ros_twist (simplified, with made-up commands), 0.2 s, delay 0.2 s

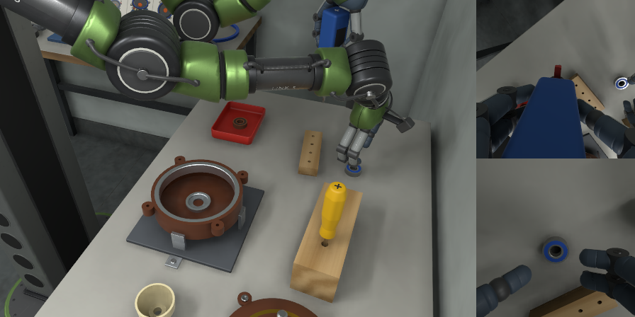R 681 126 49, 0 0 -100, -35 -94 0, 44, tips 0 -31 130, 12 30 131, -12 30 130. L 582 274 208, -11 -4 -99, 76 -65 -5, 35, tips 0 24 143, 12 -28 146, -12 -28 146. Base. Camera 652 -562 597, -24 71 -66, 95 32 0

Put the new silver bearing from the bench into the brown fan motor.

right_twist: {linear: {x: -0.003, y: 0.001, z: -0.107}, angular: {x: 0.00, y: 0.00, z: 0.00}}
right_gripper: {position: 0.044}
right_thumb: {thumb_x: 0.000, thumb_y: 0.000, thumb_z: 0.000}
right_index: {index_x: 0.000, index_y: 0.000, index_z: 0.000}
right_middle: {middle_x: 0.000, middle_y: 0.000, middle_z: 0.000}
left_twist: {linear: {x: 0.000, y: 0.000, z: 0.000}, angular: {x: 0.00, y: 0.00, z: 0.00}}
left_gripper: {position: 0.020}
left_thumb: {thumb_x: 0.000, thumb_y: 0.000, thumb_z: 0.000}
left_index: {index_x: 0.000, index_y: 0.000, index_z: 0.000}
left_middle: {middle_x: 0.000, middle_y: 0.000, middle_z: 0.000}
cmd_vel: {linear: {x: 0.000, y: 0.000}, angular: {z: 0.00}}
